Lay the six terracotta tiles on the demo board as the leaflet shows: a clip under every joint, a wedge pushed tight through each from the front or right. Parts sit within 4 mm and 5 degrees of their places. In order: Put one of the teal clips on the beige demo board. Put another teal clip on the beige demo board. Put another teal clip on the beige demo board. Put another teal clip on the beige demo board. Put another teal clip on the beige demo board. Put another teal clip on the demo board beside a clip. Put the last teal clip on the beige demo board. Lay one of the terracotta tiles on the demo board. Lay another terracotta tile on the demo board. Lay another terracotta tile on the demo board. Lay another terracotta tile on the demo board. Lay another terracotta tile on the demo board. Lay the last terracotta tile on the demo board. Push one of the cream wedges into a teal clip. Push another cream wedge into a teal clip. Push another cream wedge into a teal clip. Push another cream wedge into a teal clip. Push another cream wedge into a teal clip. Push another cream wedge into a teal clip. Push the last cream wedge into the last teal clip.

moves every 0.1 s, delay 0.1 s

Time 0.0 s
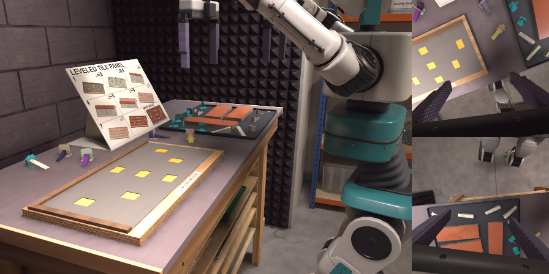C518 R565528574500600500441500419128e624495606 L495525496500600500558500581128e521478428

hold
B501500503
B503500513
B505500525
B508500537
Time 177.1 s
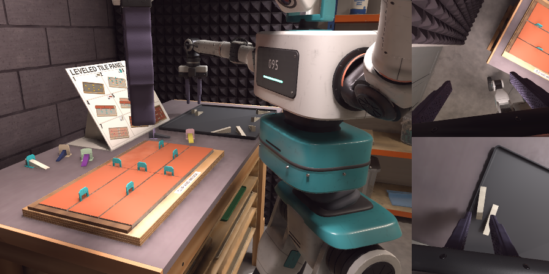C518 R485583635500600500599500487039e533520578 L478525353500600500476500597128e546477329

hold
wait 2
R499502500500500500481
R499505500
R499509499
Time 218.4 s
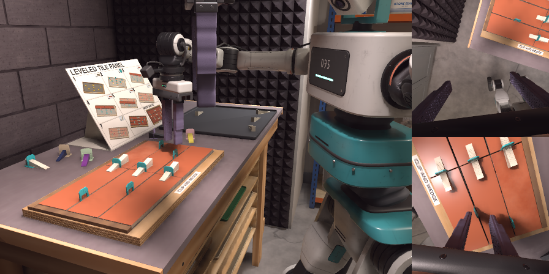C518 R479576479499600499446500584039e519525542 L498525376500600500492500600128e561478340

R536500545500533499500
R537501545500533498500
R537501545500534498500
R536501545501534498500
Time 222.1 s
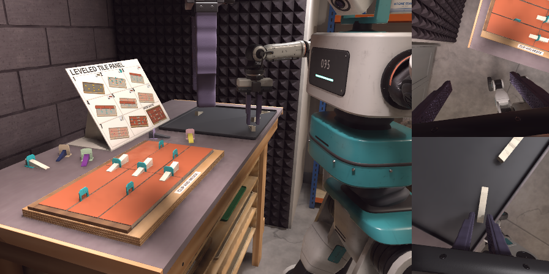C518 R545590560500600500600500504025e616517583 L498525376500600500492500600128e561478340

R500511500
R500507500
hold
hold
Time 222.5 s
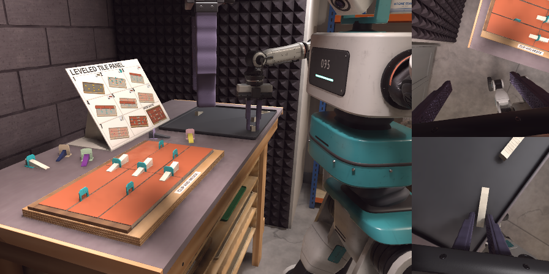C518 R545593560500600500600500504025e616516583 L498525376500600500492500600128e561478340

hold
R500500501500500500475
Re499504500
R500500500
hold
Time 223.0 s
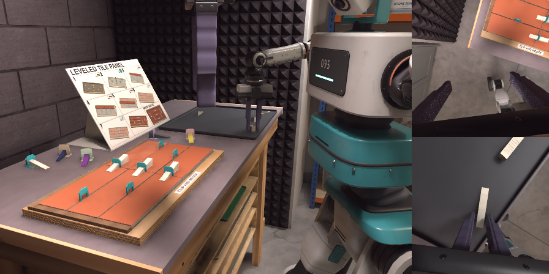C518 R545593561500600500600500504025e616517583 L498525376500600500492500600128e561478340

hold
hold
R500498500
R500494500
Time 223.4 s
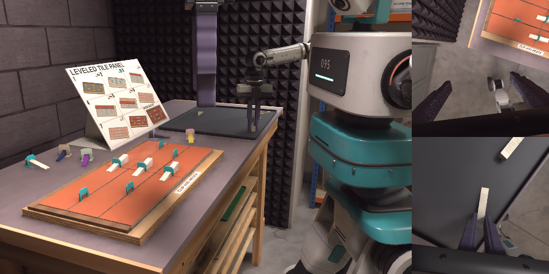C518 R545593560500600500600500504014e616517583 L498525376500600500492500600128e561478340

R500487500
R500479500
R500474500
R500472500
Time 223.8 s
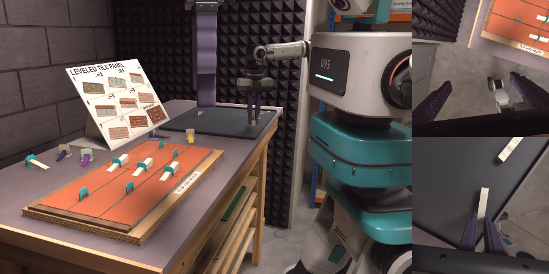C518 R545584561500600500600500504014e617517583 L498525376500600500492500600128e561478340

R500477500
R500485500
R500492500e495504501
hold
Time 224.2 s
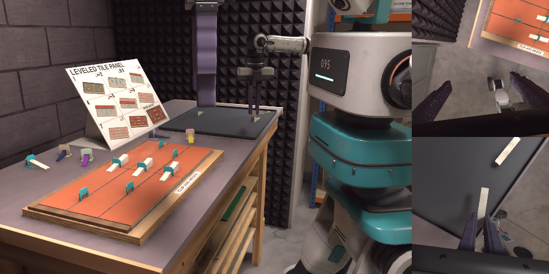C518 R545577560500600500600500504014e616518584 L498525376500600500492500600128e561478340

hold
hold
hold
R496500496500499500500
R492500491500496500500
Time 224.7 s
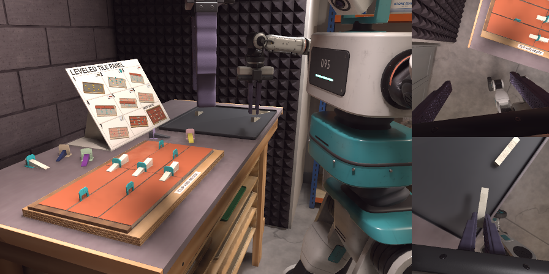C518 R545577560500600500600500504014e615518584 L498525376500600500492500600128e561478340

R486500483500492500500
R479500475500489500500
R472500467500486500500
R467500461500483500500
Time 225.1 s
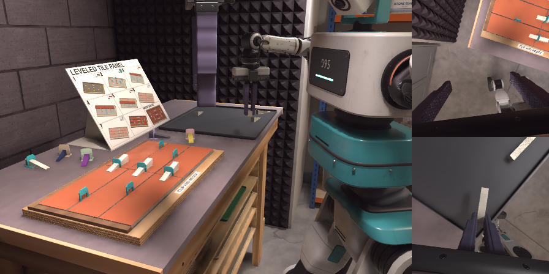C518 R537577551500600500598500518014e599519588 L498525376500600500492500600128e561478340

R464500458500481500500
R464500458499481501500
R463500457499481501500
R464500457500481501500
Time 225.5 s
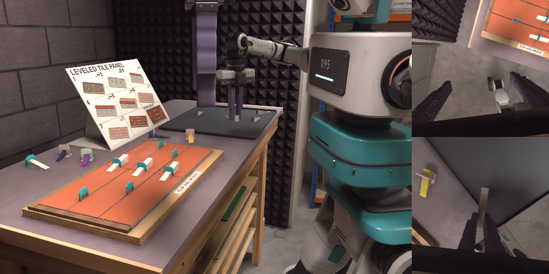C518 R521577533501600500589499545014e568524585 L498525376500600500492500600128e561478340

R464500457500481501500e441505475
R463500457499481501500
R463500457499481501500
R464500457500481501500
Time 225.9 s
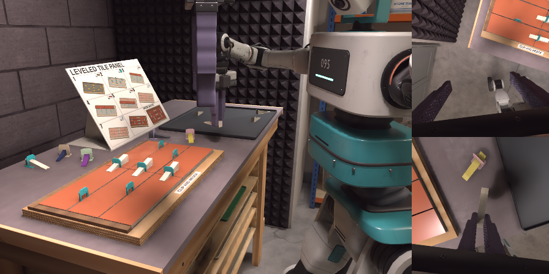C518 R505577514501600500572499570014e543527572 L498525376500600500492500600128e561478340

R464500457500481501500
R464500459499481501500
R468500463499483501500e473494466
R473501469499486501500e480487472
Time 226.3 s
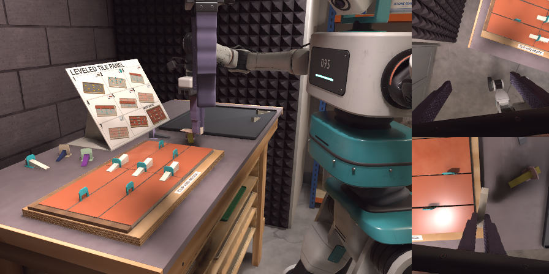C518 R489577495501600500549499587014e526526554 L498525376500600500492500600128e561478340

R480504478499490502500e487490480
R487508487499494502500e493499488
R493514494499497501500
R498519499
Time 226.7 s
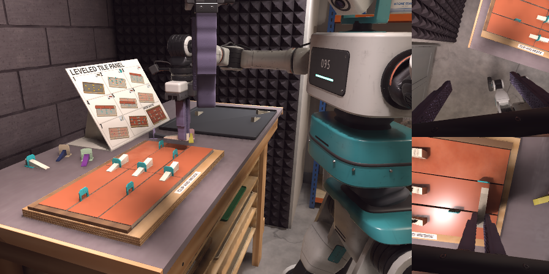C518 R481579486500600500536500593014e522525548 L498525376500600500492500600128e561478340

R500516500
R500510501
R500505501
R500502500
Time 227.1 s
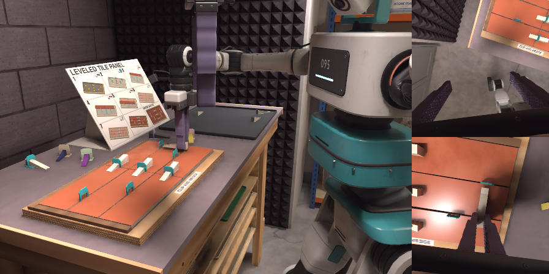C518 R481585486500600500536500593014e522528548 L498525376500600500492500600128e561478340

hold
hold
hold
R500500501499500497500
R500500501498500494500
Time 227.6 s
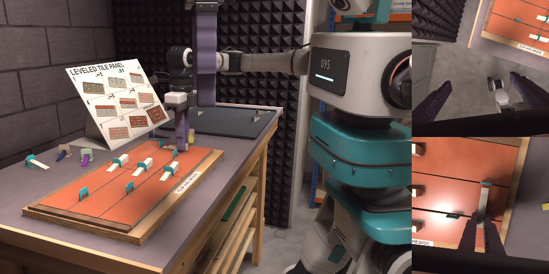C518 R481586486500600499536500593014e522528548 L498525376500600500492500600128e561478340

R500500500498501496500
R500500500
R500500500500500500500
hold
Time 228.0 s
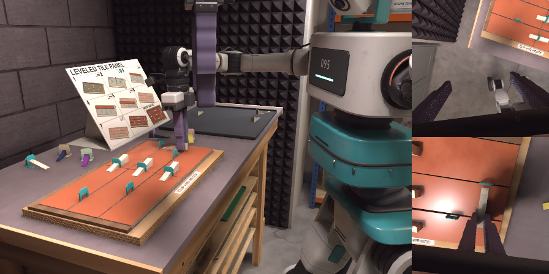C518 R481586486505600497537501593014e522528548 L498525376500600500492500600128e561478340

hold
hold
R499501501500500501500
R498502502501500502500
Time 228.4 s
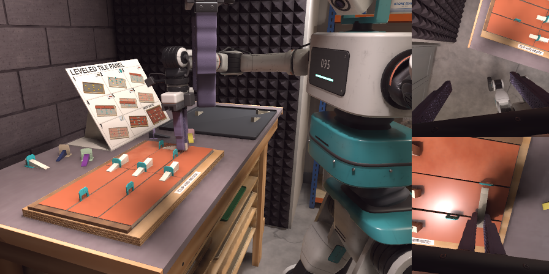C518 R481586486505600497536501593014e522528548 L498525376500600500492500600128e561478340

R497502502
R495501502
R494500502
R495501502
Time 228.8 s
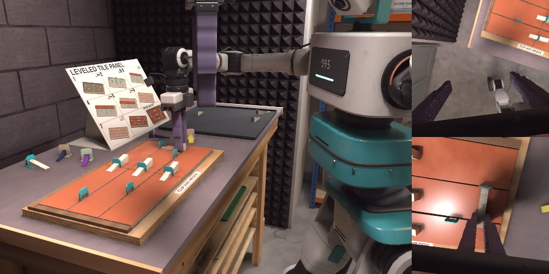C518 R479586487504600498537500593014e522528548 L498525376500600500492500600128e561478340

R495501502
R495501502
R493501503
R499501500500500500500
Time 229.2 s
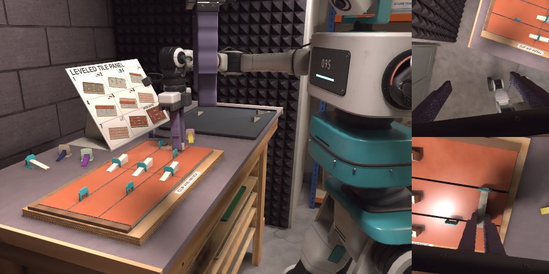C518 R479586487505600498536500593014e522528547 L498525376500600500492500600128e561478340

R499501500
hold
hold
hold
hold
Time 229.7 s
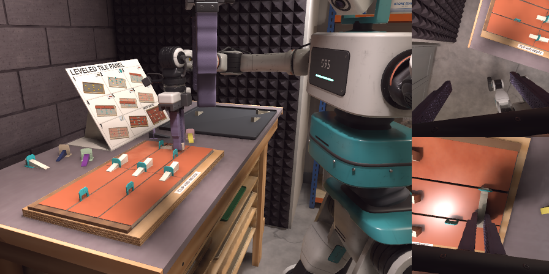C518 R479586487505600498536500593014e522528547 L498525376500600500492500600128e561478340

R499500500500500501500
R500500500500500502500
R502500499501500502500
R504499498501500502500
R505499497
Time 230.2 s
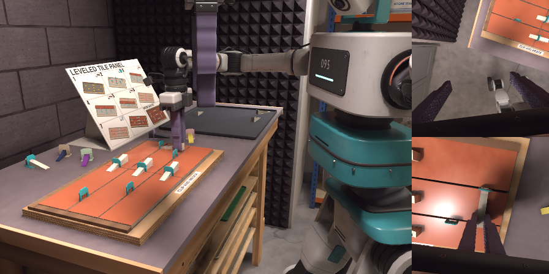C518 R479586487502600499536500593014e522528548 L498525376500600500492500600128e561478340

R505499498501500501500
R504499499501500501500
hold
hold
